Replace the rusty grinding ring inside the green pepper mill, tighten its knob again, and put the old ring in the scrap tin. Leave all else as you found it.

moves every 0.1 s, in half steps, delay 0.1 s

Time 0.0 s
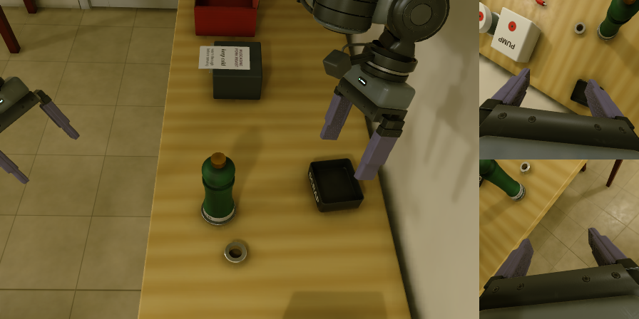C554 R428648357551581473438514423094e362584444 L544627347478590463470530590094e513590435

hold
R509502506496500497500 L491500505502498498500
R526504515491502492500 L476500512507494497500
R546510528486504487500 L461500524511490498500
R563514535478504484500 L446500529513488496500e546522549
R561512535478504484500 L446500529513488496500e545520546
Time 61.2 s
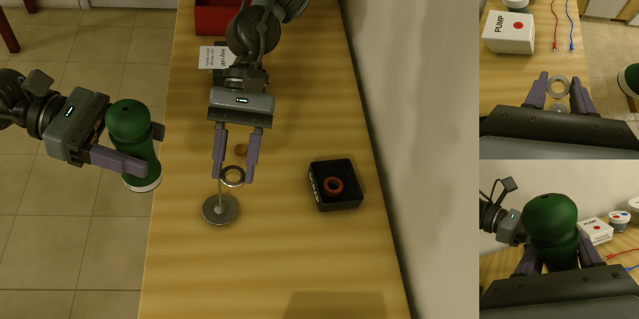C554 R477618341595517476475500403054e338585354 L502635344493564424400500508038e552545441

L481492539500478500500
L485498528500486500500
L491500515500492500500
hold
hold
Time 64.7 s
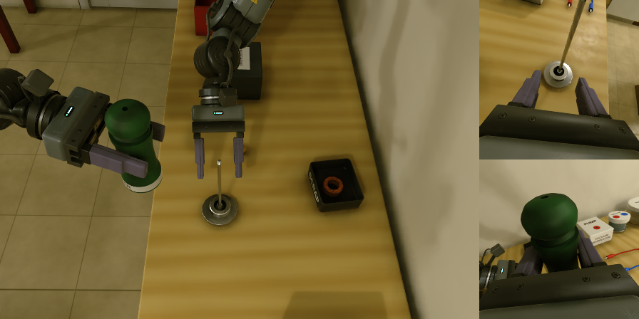C554 R477618341595517476475500403054e338585354 L497669364505564424400500494059e538567442

hold
hold
hold
L503502505506496503500
L506502511511490506497
L509502518517484507500
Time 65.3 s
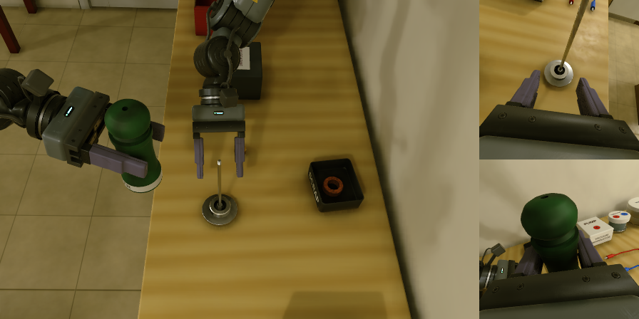C554 R477618341595517476475500403054e338585354 L498669365507569428401498489062e539566442

L512504524523480510500
L513504529527480511497
R504498501 L515504529528478513496
R517496507 L513504529528478513500
R534492516 L511504530528478513500
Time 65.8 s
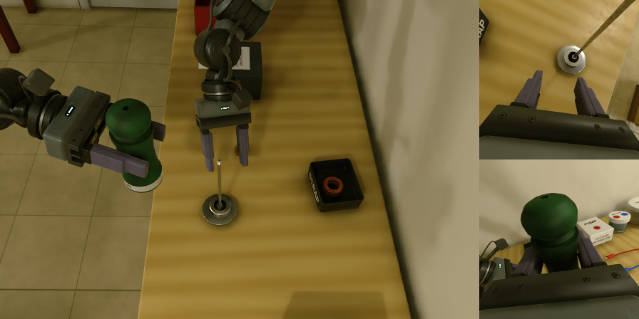C554 R478618341595517476475500403054e339586354 L501670372511584447405493470055e543561446

R556486526 L511502532528478513500
R573484533 L511502532528478513496
R585482537 L513504533529478511500
R585490537 L511504532528478513500
R570524530 L511502532528476513500
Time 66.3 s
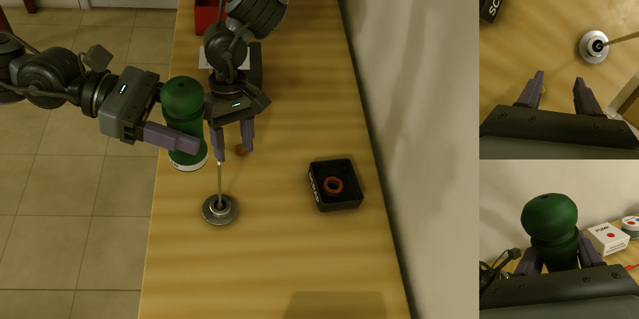C554 R498615350595517475475500403054e357592358 L505671381509596472415492448051e545560447

R547562522 L511500532529476511496
R520586512 L507502530528478513500
R506596503 L505502527526480513500
R500596500 L506500521521486510500
R498588500 L504500515513490506500
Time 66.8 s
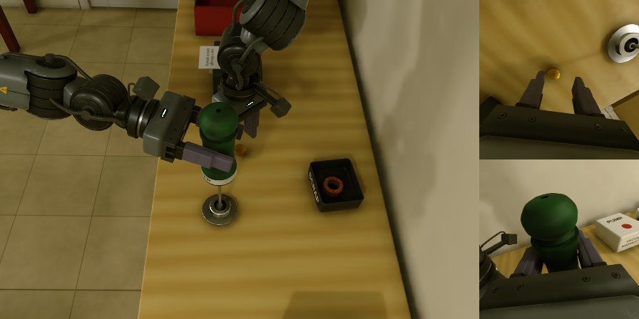C554 R505637353595517476475500403054e369595365 L507671389501600496427498432047e544561443

R498570500 L503500509508494501500
R500550500
R500534500
R500522500
R498512498
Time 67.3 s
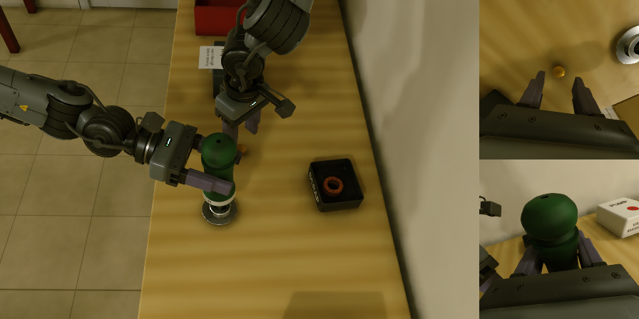C554 R505651353595517476475500403054e375596369 L507671390501600500429500430047e543561442

hold
R500500500
hold
hold
R500518500 L500514500500500502495
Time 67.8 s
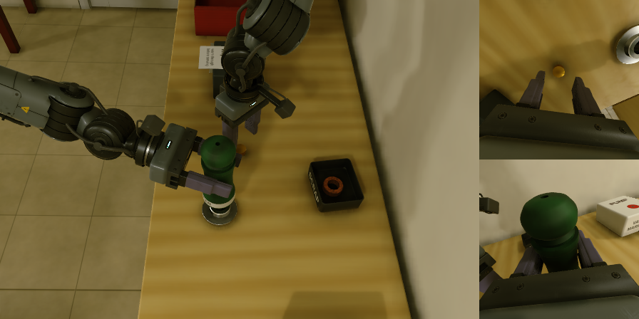C554 R505651353595517476475500403054e375596369 L507672390500600500429500430047e543561442

R500534500 L500530500500500502492
R500538500 L502542502
R500538500 L500548500
R500530500 L500540500
R500522500 L500528500
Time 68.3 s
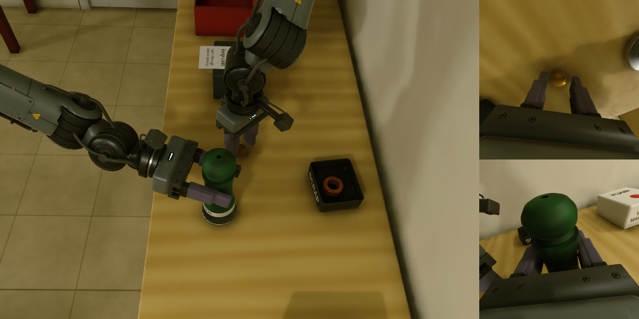C554 R505661353595517476475500403054e382596373 L507682390500600500429500430039e540566440

R500518500 L502514500
R500518500
R500510500
hold
hold
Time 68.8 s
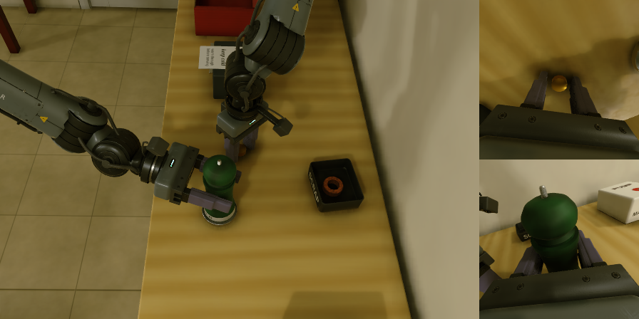C554 R505664353595517476475500403054e386595375 L508684390500600500429500430039e539566440

L500500500500500500461
hold
hold
hold
hold
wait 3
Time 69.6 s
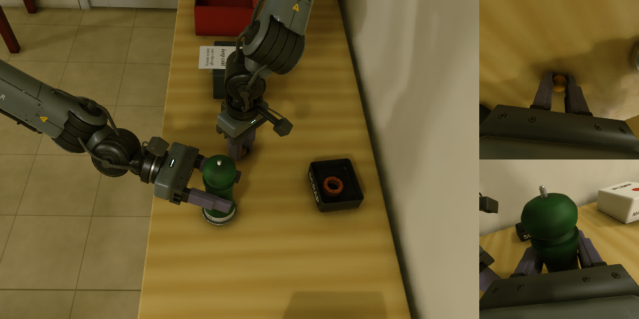C554 R505664353595517476475500403054e386595375 L508684390500600500429500430023e539566440

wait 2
L500480500
L498456498
L498430489500496500500
L494412479500492500500
L493404468502488500500
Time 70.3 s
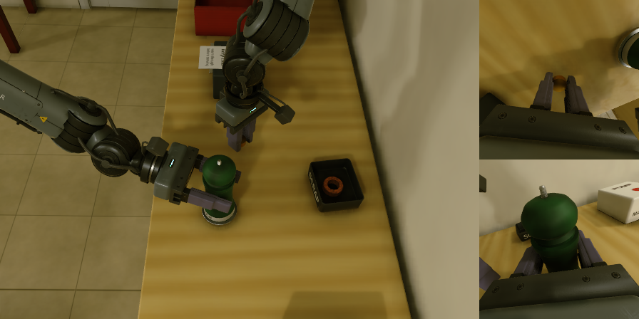C554 R505664353595517476475500403054e385595375 L507669388500600499431499428023e543561442

L489402458502484500500e513470470
L488402453502482500500e511470461
L486404451500482500500e509464451
L484414442500480500500e508452430
L482426430502480500500e501442411
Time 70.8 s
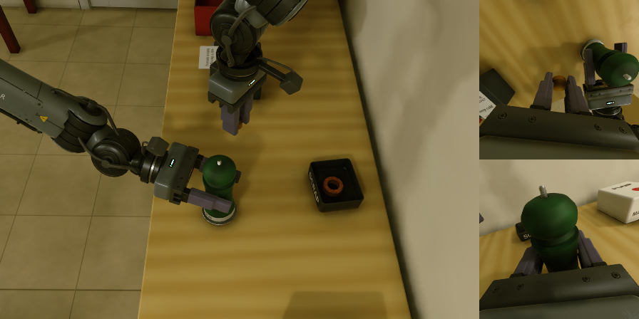C554 R505664353595518476475500403054e386595375 L503641373500600499446499416023e546551430

L478448419502482500500e489442401
L476468417500482500500e478446403
L480484429500486500500e477460425
L488494451500492500500e480478452
L494500477e487498480
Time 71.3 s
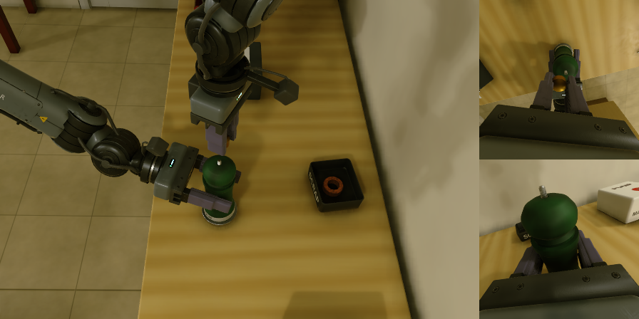C554 R505664353595517475475500403054e386595375 L498635355500600500457500410023e541539408

L497500493500498500500e497502495
hold
hold
L500514500
L500528500
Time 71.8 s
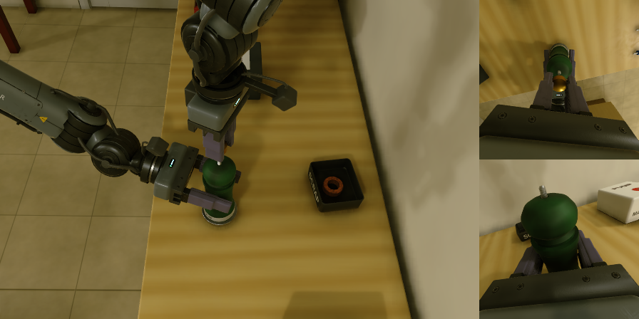C554 R505664353595518476475500403054e385596375 L498636354500600500457500409023e540540407

L500532500
L500528498
L498520500
L498512500
L500506500
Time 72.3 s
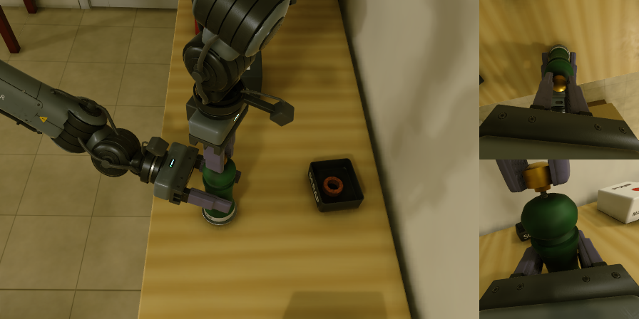C554 R505664353595517476475500403054e385596375 L498643354500600500457500410023e539543407

hold
hold
L500502500500542500500
L500502500498586500500
L500504500498600500500
L500504500500600500500e498476486
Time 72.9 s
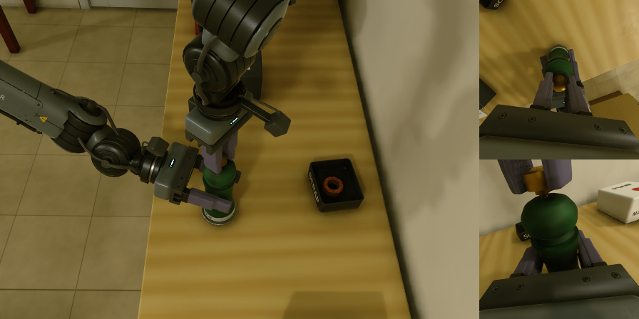C554 R505664353595518476475500403054e385595375 L498643354500600500425500434023e539540405

L500504500500602500500
L500504500500602500500
L500504500500600500500
L502504500500600500500e497470483
L502504500500600500500
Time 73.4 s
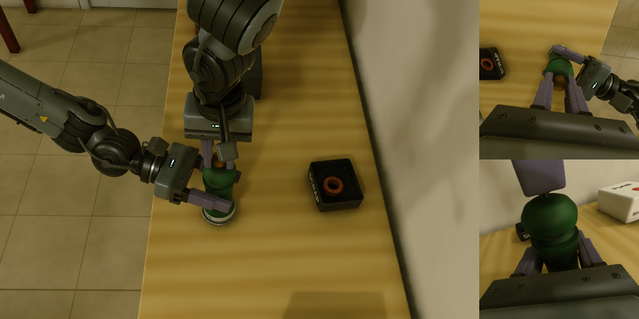C554 R505664353595518476475500403054e386595375 L498643354500600500405500532023e538533401

L502504500500602500500
L502504502498602500500
L502504500498600500500
L502504500500600500500e492484486
L502504500500600498500e493490491
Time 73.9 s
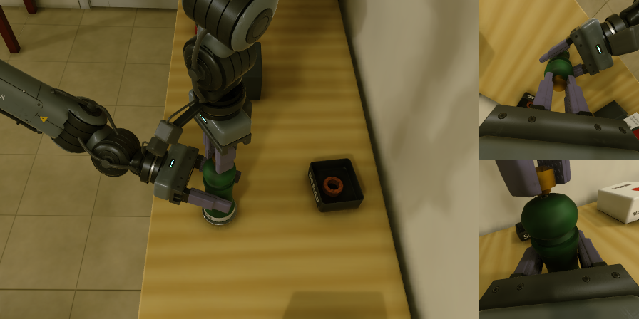C554 R505664353595518476475500403054e386595375 L498643354499600500472500596023e537527397

L502504500498600498500
L502504498500594500510
L502504498500560500500
hold
hold
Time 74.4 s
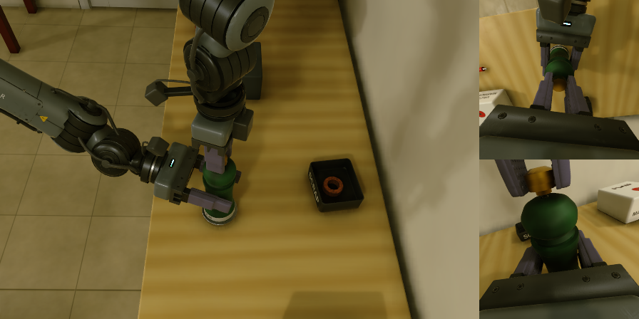C554 R505664353595517476475500403054e386595375 L498643354499600500535500594023e535523395

hold
hold
hold
hold
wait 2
L500500500500492500500
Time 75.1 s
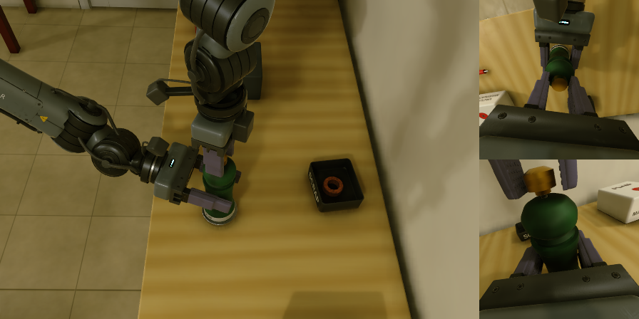C554 R505664353595518476475500403054e386595375 L498643354500600500535500594033e535523395

L500500500500454500500
L500500500500414500500
L500500502500396500500
L500500502500392500500
L500500500500392500500
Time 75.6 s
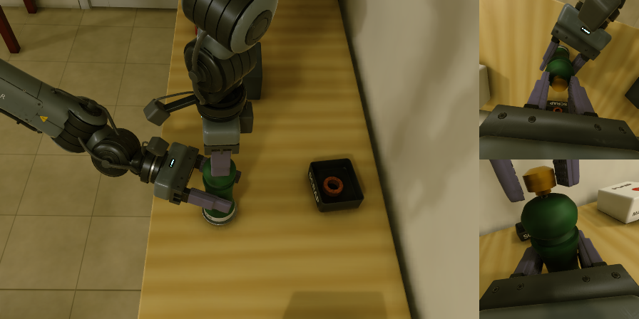C554 R505664353595517476475500403054e386595375 L498643354500600500471500596033e538530399

L500500500500392500500
L500500500500392500500
L500500500500392500500
L500500500500394500500e502522513
L500500500502394500500
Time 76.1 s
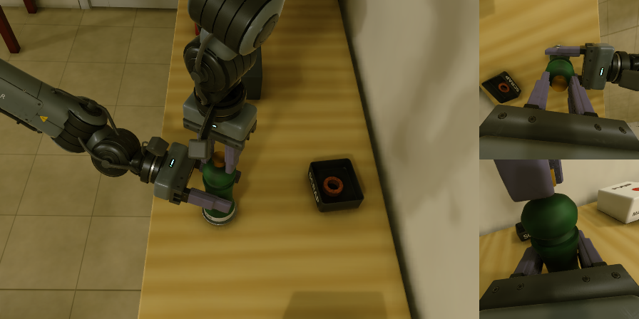C554 R505664353595517476475500403054e386595375 L498643354500600500401500515033e539537404

L500500500502392500500
L500502500500392500500
L500502500500392500500
L500500500500392500500
L498500500500392500500e498520510
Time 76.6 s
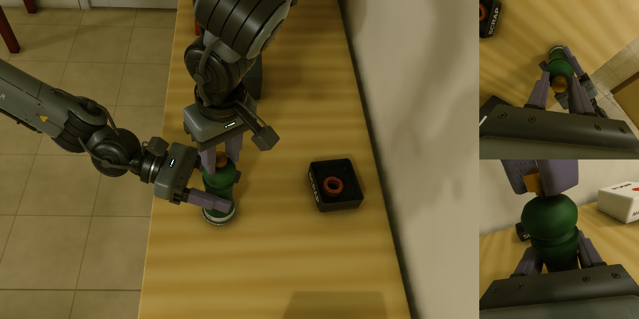C554 R505664353595518476475500403054e386595375 L498643354500600500436500423033e539545408

L498500500500392500500
L500500500500394500500
L500500502502392500500e498506502
L500500500502392500500
L500498498500392500500e500498498
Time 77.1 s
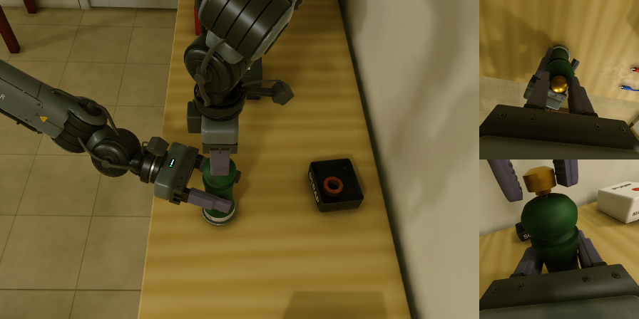C554 R505664353595517476475500403054e386595375 L498643354500600500523500403033e538548410

L500500502500392500500e502494498
L500500500500392500500e500496498
L500500500500392500500e498500498
L500500500500392500500e498504500
L500500500500392500500e500500500
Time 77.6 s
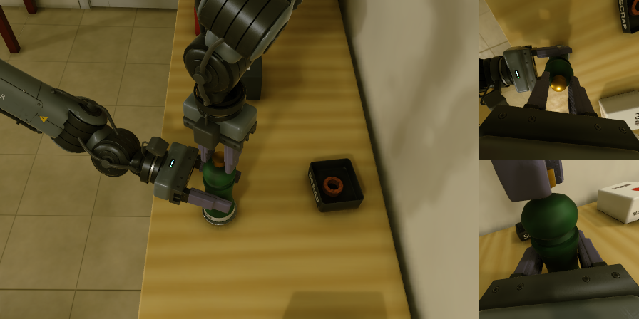C554 R505664353595518476475500403054e386595375 L498643354500600500598500480033e538548410

L500500500502392500500
L500498500500394500500
L498500500500400500500e496516510
L500502500500438500500
L500500500500478500500
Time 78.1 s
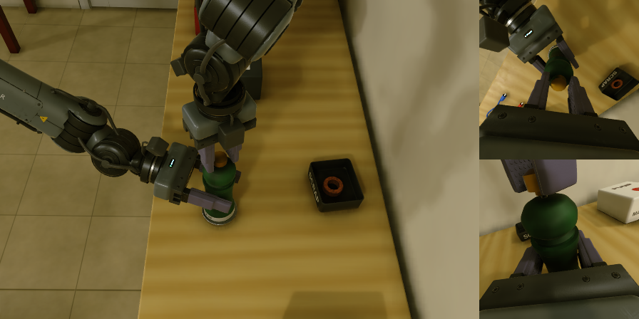C554 R505664353595517476475500403054e386595375 L498643354500600500580500561033e538551411

hold
L500500500500500502466
hold
hold
hold
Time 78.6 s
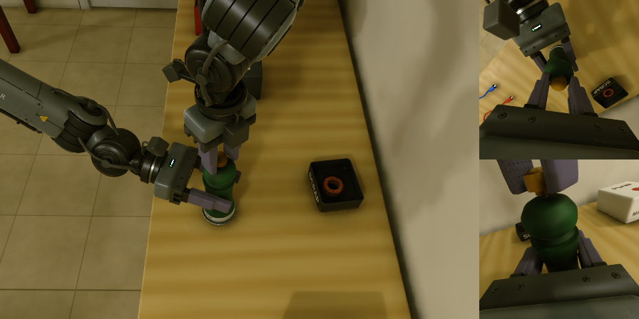C554 R505664353595517476475500403054e386595375 L498643354499600500577501564025e538551411

hold
hold
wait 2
L500500500500546500500
L500502500500592500500
L500502500498606500500
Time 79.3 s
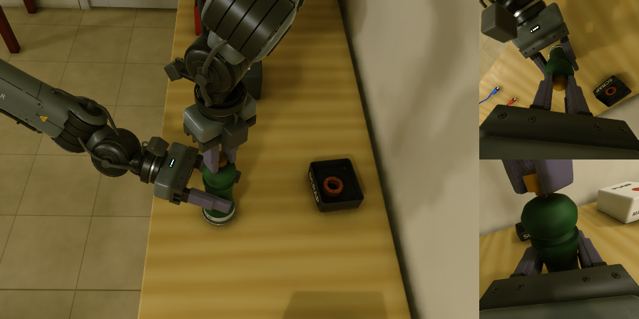C554 R505664353595518476475500403054e386595375 L498643354499600500590501544024e538549410

L500502500498606500500e506474487
L500504500500608500500
L502504500500608500500
L502504502498608500500
L502504500498608500500e502474486
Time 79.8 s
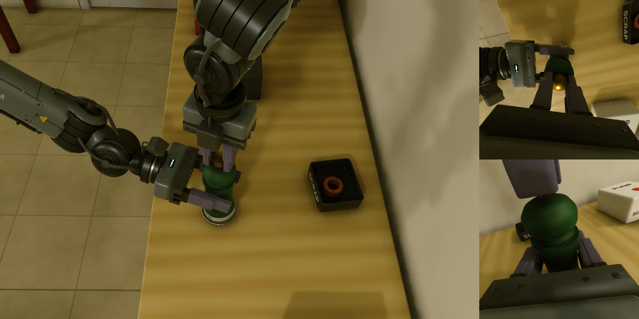C554 R505664353595518476475500403054e386595375 L498643354499600500578501438024e539543407

L502504500498608498500
L502504500498608498500
L502504500498608500500
L502504500498608500500e497472483
L502504500498608498500
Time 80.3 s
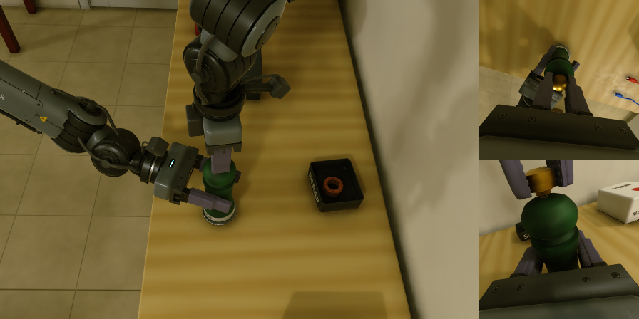C554 R505664353595518476475500403054e386595375 L498643354499600500497500400024e539536403

L502504498498608498500
L502504498498608500500
L502504498498606500500e491474480
L500504498498606500500
L500504498498608500500
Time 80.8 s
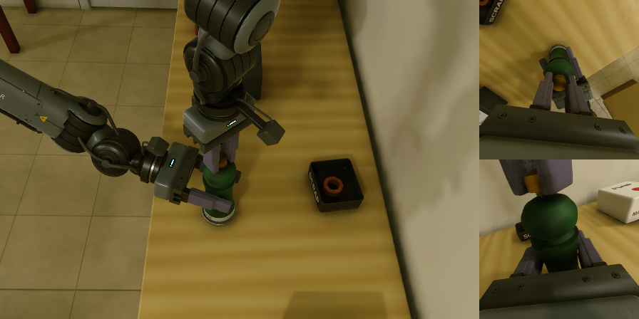C554 R505664353595518476475500403054e386595375 L498643355500600500408500460024e537528398

L500504498498608500500e495486491
L500504498498608500500e500500500
L500504498498608500500e500502500
L500504498500608500500e502502502
L500504498500608500500e500500500
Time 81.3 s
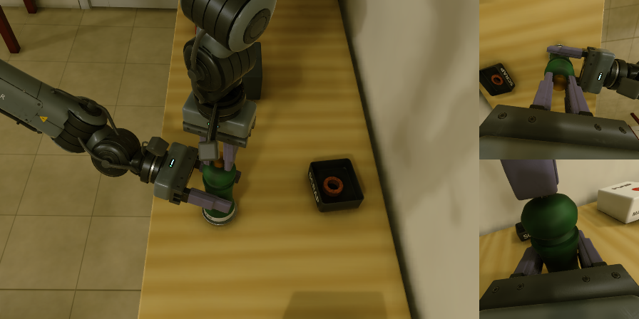C554 R505664353595518476475500403054e385595375 L498643355500600500413500549024e536526397

L500504498498608500500e500500500
L500504498498608500500e501510504
L500504498500608500500
L498504498500608500500
L498504500498600500510
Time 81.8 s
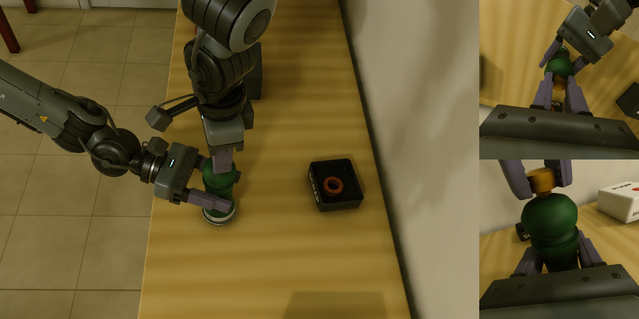C554 R505664353595518476475500403054e386595375 L498643354500600500498500600024e535524395

L500504500498562500500
L500504500500522500500
hold
hold
L498502500
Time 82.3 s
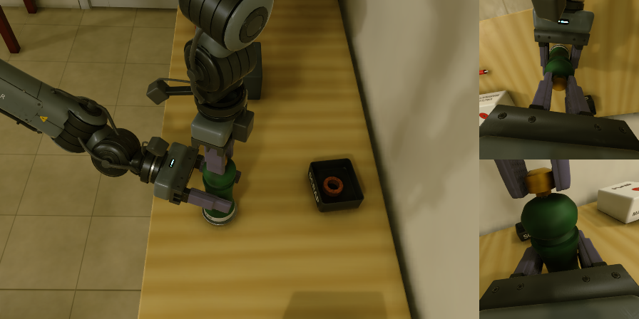C554 R505664353595518476475500403054e386595375 L498644354500600500535500594034e534522394

L498500500500492500500
L498500500500454500500
L500500500500412500500
L500500500500394500500
L500500500500394500500
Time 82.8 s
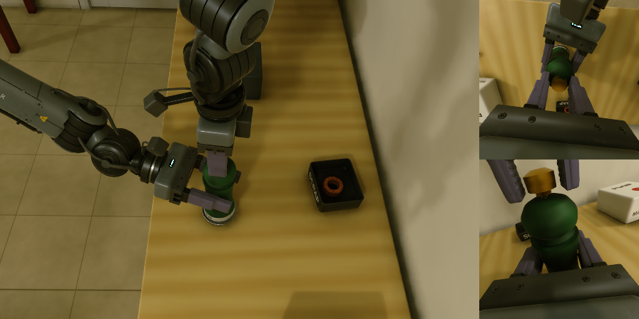C554 R505664353595518476475500403054e386595375 L498643354500600500481500598034e536527397

L500500500500394500500
L500500500500392500500
L500500500500392500500
L500500502500392500500
L500500500500392500500
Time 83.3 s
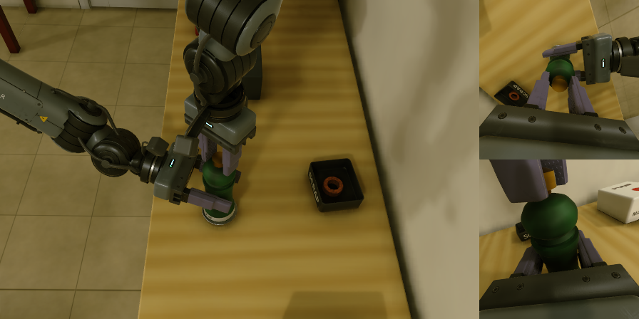C554 R505664353595518476475500403054e386595375 L498643354500600500410500544034e539535402

L500500500500392500500
L498500500500392500500
L500500500500392500500e500520510
L500500500500392500500
L500500500500394500500
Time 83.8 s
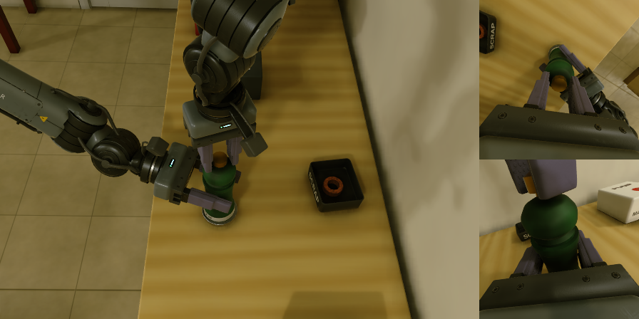C554 R505664353595518476475500403054e385595375 L498643354500600500422500437034e539542406

L500500502502394500500
L500500500500392500500
L498500498500392500500
L500500500500392500500e497512506
L500500500500392500500e500498500
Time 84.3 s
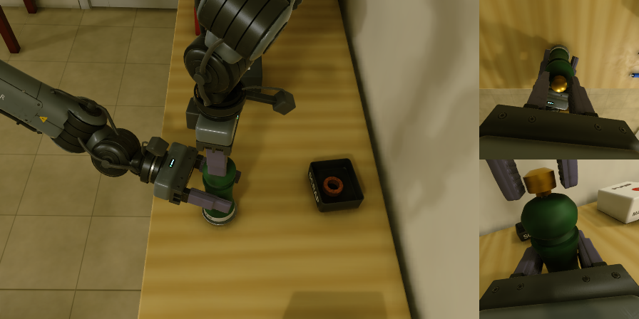C554 R505664353595517476475500403054e386595375 L498643354500600500503500400034e538548410

L500500500500392500500e500498500
L500500500500392500500e500498498
L500500500502392500500
L500498500502392500500e500498498
L500500500500392500500
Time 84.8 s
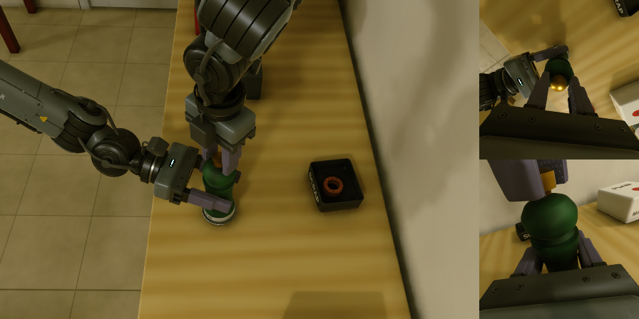C554 R505664353595517476475500403054e386595375 L498643354500600500592500460034e538548409

L500500500500392500500e502494498
L498502502500392500500
L500498498500394500500e499508506
L500500502500400500500
L502500500500436500500
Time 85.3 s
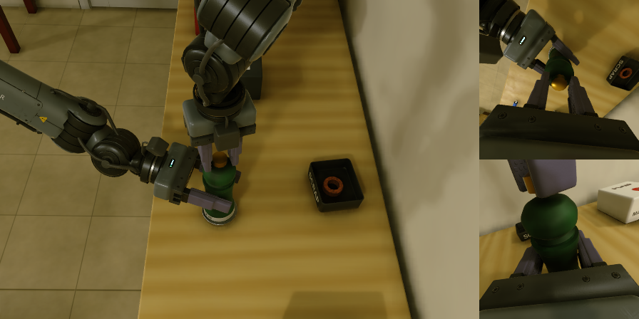C554 R505664353595518476475500403054e386595375 L498643354500600500583500556034e538550411

hold
hold
L498500500500500500466
hold
hold
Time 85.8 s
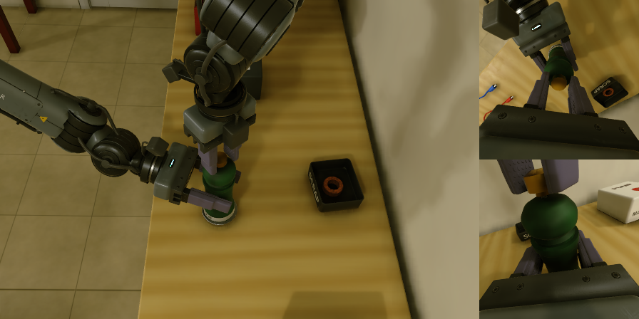C554 R505664353595517476475500403054e386595375 L498643354500600500577500564034e538551411

hold
hold
hold
hold
hold
L500500500500546500500
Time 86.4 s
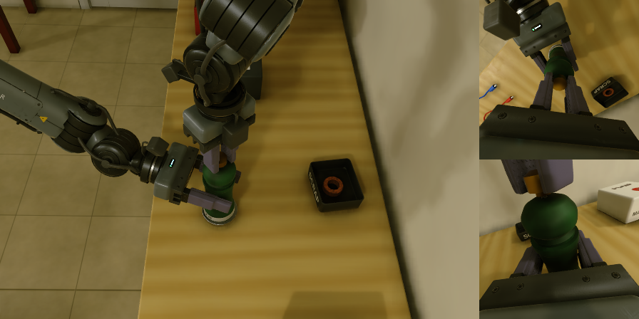C554 R505664353595518476475500403054e386595375 L498643354500600500577500564024e538551411

L500502500500592500500
L500502500500606500500e504478489
L500504502500606500500
L500504502500608500500
L500504500500608500500e502476486
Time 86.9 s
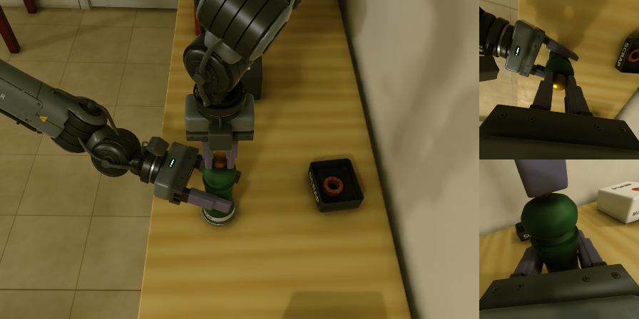C554 R505664353595518476475500403054e386595375 L498643354500600500597500474024e539545408

L502504500500608500500
L502504500498608500500
L502504502498608500500e501472484
L502504500500608500500
L502504500500608500500
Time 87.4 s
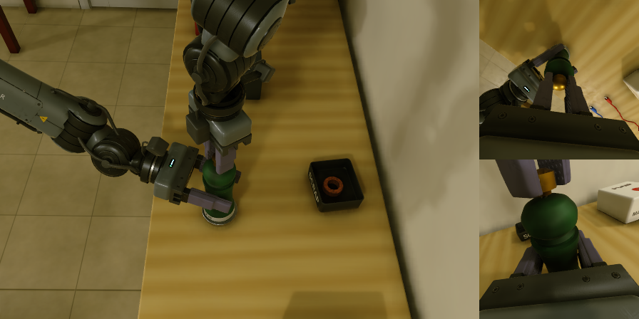C554 R505664353595518476475500403054e385595375 L498643354499600500537500407024e539538404

L502504500498608498500
L502504500498608498500
L502504498498608500500e493472481
L502504498498608500500
L502504498498608500500
